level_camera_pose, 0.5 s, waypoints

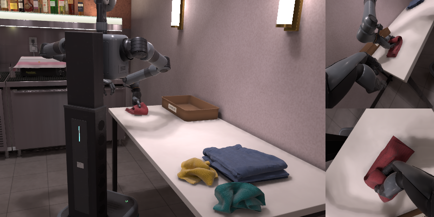R -143 518 1998, 44 32 -84, -15 95 29, 8, tips 18 37 123, 25 61 124, 6 61 124, -13 57 121. L -393 463 2187, 20 98 -2, -97 20 13, 28, tips 17 -25 124, 26 -69 125, 6 -69 124, -15 -69 121. Base. Camera 1367, 1 25 97, 100 -4 0
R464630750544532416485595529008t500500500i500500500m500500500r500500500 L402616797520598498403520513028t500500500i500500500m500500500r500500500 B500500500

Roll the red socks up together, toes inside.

R464631750546535418483594530000t501512496i499493498m500497499
